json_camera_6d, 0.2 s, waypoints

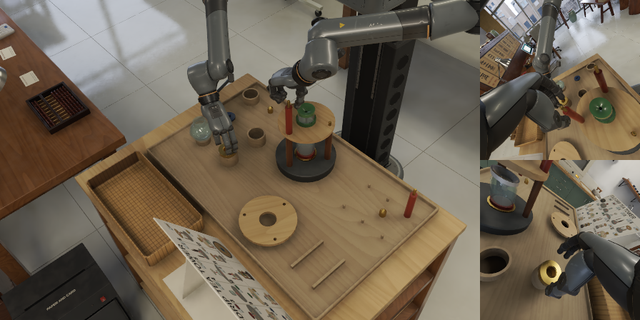R -43 -60 1480, 9 66 74, 36 67 -65, 71, tips 17 3 124, 28 91 125, 6 90 125, -13 40 67. L 131 -161 1267, 9 63 77, 77 45 -45, 35, tips 16 -21 124, 26 -73 125, 6 -72 124, -13 -40 66. Base. Camera 1173, -9 -65 -75
{"right": {"position": [-0.043, -0.060, 1.480], "rotation": [0.928, -0.327, 0.178, 0.361, 0.672, -0.647], "gripper": 0.071, "thumb": [0.017, 0.003, 0.124], "index": [0.028, 0.091, 0.125], "middle": [0.006, 0.090, 0.125], "ring": [-0.013, 0.040, 0.067]}, "left": {"position": [0.131, -0.161, 1.267], "rotation": [0.632, -0.638, 0.440, 0.770, 0.448, -0.455], "gripper": 0.035, "thumb": [0.016, -0.021, 0.124], "index": [0.026, -0.073, 0.125], "middle": [0.006, -0.072, 0.124], "ring": [-0.013, -0.040, 0.066]}, "base": [0.000, 0.000, 0.000]}

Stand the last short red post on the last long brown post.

{"right": {"position": [-0.043, -0.060, 1.480], "rotation": [0.928, -0.327, 0.178, 0.361, 0.672, -0.647], "gripper": 0.072, "thumb": [0.017, 0.003, 0.124], "index": [0.027, 0.091, 0.125], "middle": [0.006, 0.091, 0.125], "ring": [-0.013, 0.041, 0.066]}, "left": {"position": [0.134, -0.174, 1.247], "rotation": [0.632, -0.639, 0.439, 0.770, 0.448, -0.455], "gripper": 0.035, "thumb": [0.017, -0.021, 0.124], "index": [0.026, -0.072, 0.125], "middle": [0.006, -0.072, 0.124], "ring": [-0.013, -0.040, 0.066]}, "base": [0.000, 0.000, 0.000]}
